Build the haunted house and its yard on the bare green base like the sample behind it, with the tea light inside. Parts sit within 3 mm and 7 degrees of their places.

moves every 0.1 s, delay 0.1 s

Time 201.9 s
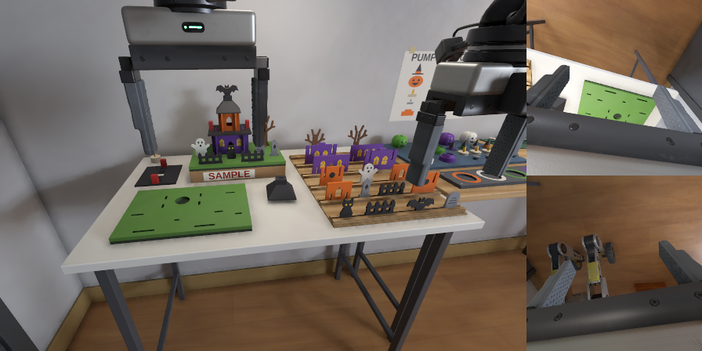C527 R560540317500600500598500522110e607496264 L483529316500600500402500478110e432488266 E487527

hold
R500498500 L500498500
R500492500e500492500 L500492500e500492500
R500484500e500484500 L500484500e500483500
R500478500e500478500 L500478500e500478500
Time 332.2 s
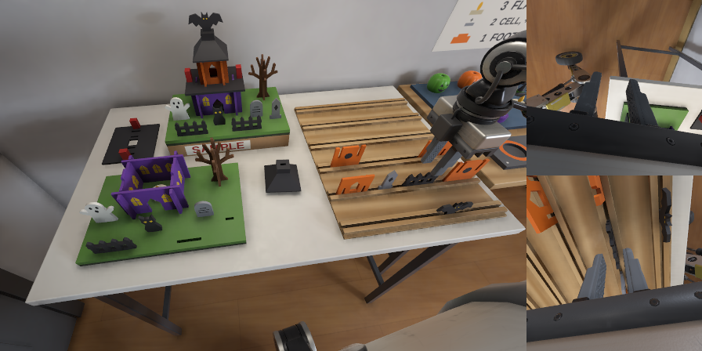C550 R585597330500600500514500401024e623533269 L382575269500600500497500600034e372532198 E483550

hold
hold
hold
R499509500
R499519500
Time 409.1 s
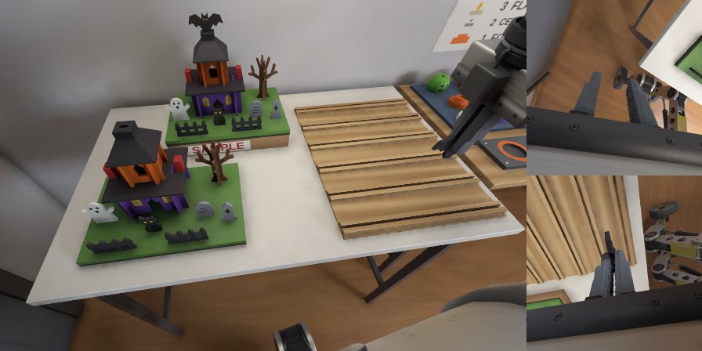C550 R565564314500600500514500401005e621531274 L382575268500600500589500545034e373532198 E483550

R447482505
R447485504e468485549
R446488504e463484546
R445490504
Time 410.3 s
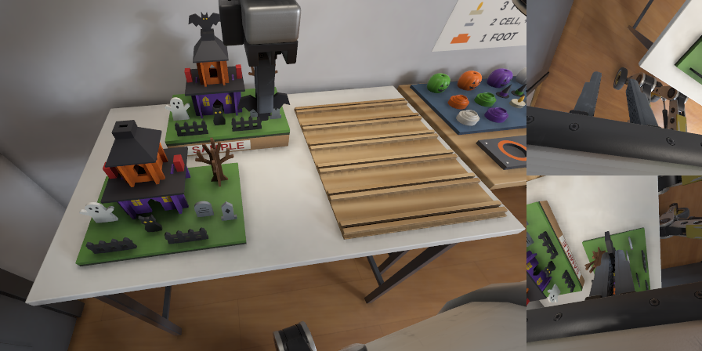C550 R494552319500600500514500401005e564513318 L382575268500600500589500545034e373532198 E483550

R444496505500501501500
R444496505
R445496505
R444497505
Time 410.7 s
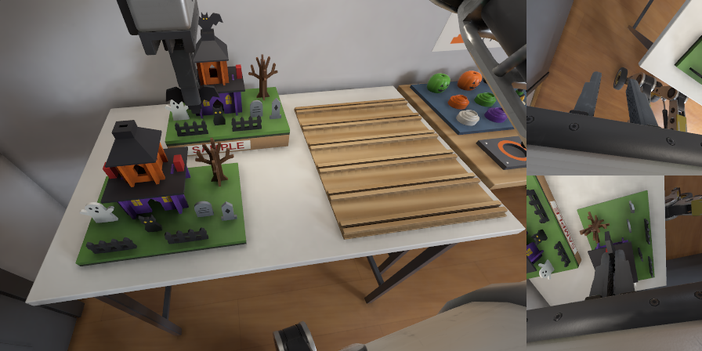C550 R469551321500600499513499401005e540511317 L382575268500600500589500545034e373532198 E483550

R444501505
R447506505
R460513504
R474518503
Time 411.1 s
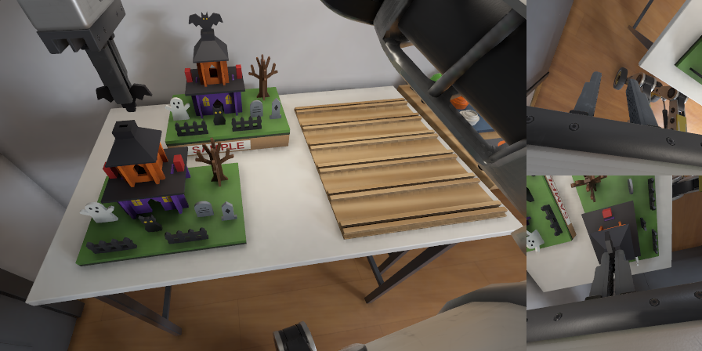C550 R448553322500600500513500401005e518512310 L382575268500600500589500545034e373532198 E483550

R488513503
hold
hold
hold
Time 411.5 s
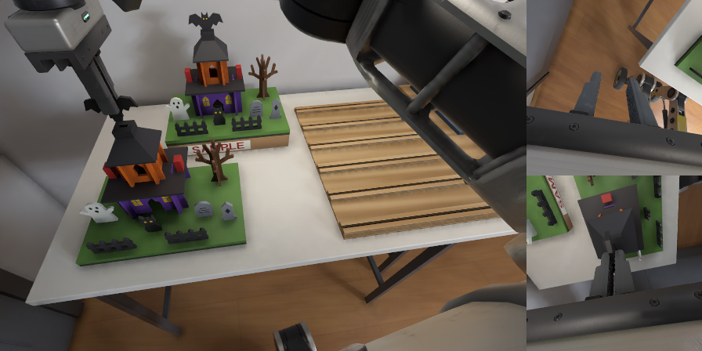C550 R445556323499600500513500401005e514514309 L382575268501600500589500545034e373532198 E483550

hold
R500502500
R501505500
R501506501
R500506501
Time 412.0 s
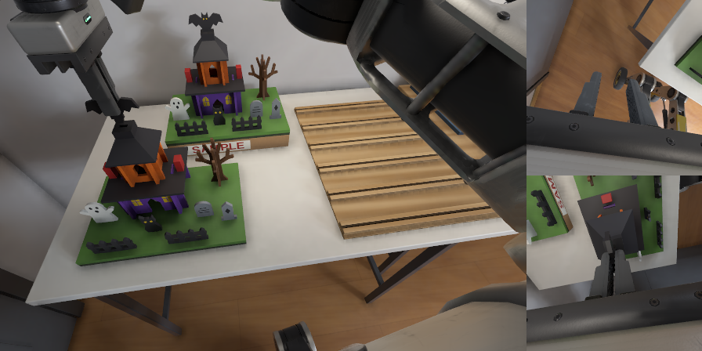C550 R445557323499600500513500401005e515514309 L382575268501600500589499545034e373532198 E483550

R500506500
R500506499
R500507500
R500500500
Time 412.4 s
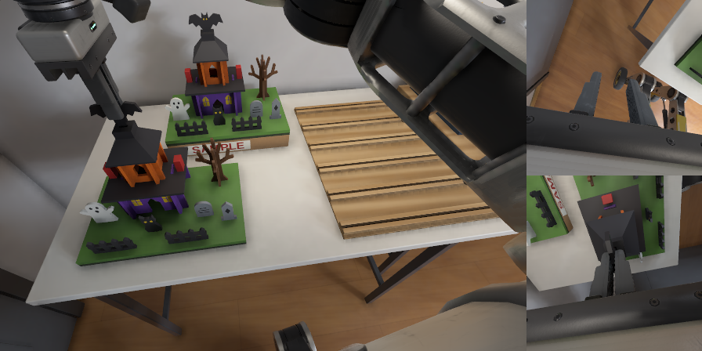C550 R445559323499600501513501401005e515515310 L382575268500600500589499545034e372532198 E483550

hold
hold
hold
hold
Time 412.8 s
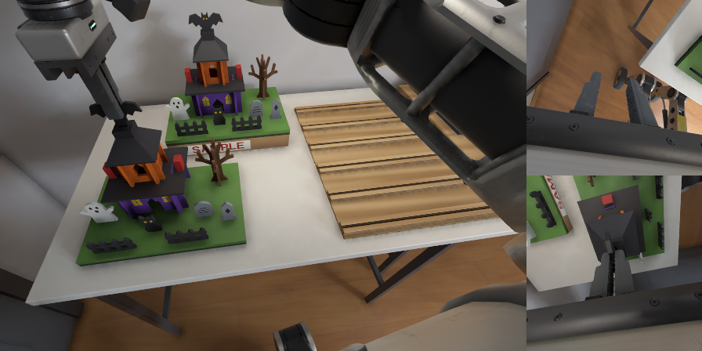C550 R445559323500600500513500401005e515515309 L382575268501600500589499545034e373532198 E483550

hold
R499495500
R499491500
R500493500
hold
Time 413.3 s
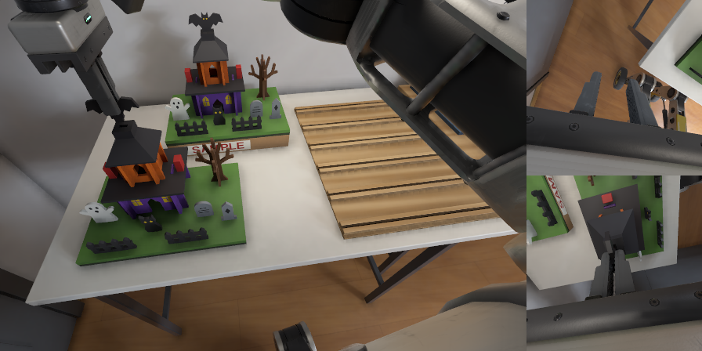C550 R445557323499600500513500401005e515514309 L382575268501600500589499545034e373532198 E483550

hold
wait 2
R500502500500499500500
R500505499
R500506499
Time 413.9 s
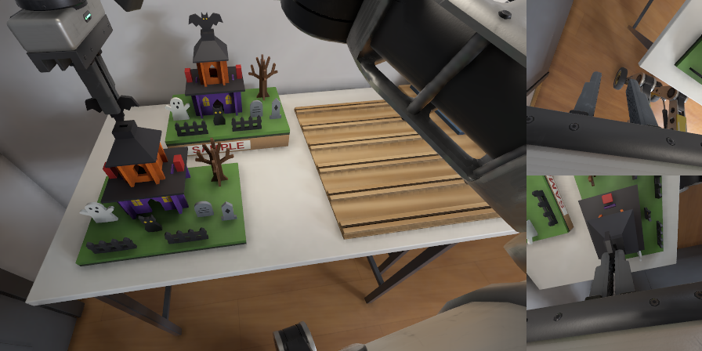C550 R445557323499600500514500401005e515514309 L382575268501600500589499545034e373532198 E483550

R500506500
R500506500
R500506500
R499505500
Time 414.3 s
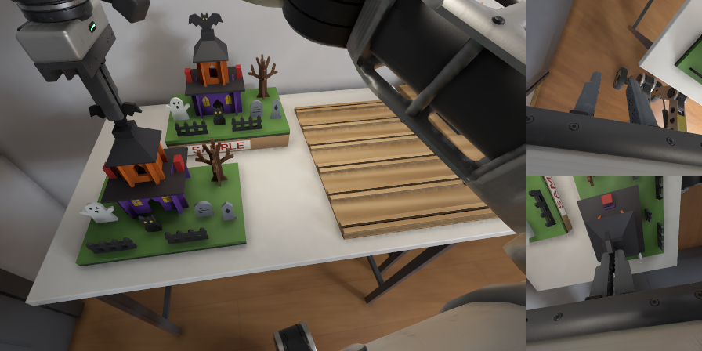C550 R445560323500600500514500401005e515515309 L382575268501600500589499545034e373532198 E483550

R499504500
hold
hold
R500501500500500500519
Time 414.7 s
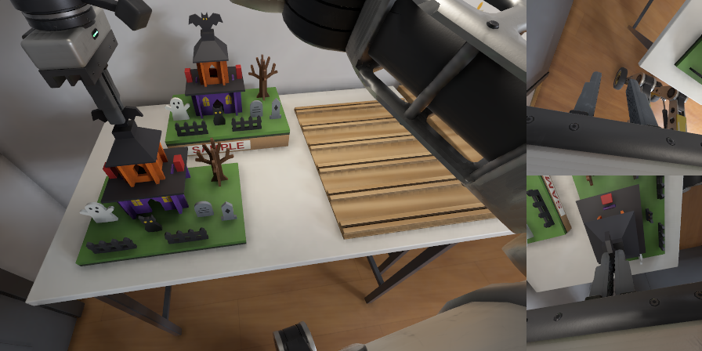C550 R445561323499600500514500401005e515516310 L382575268501600500589499545034e373532198 E483550

hold
hold
hold
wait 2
R501487500
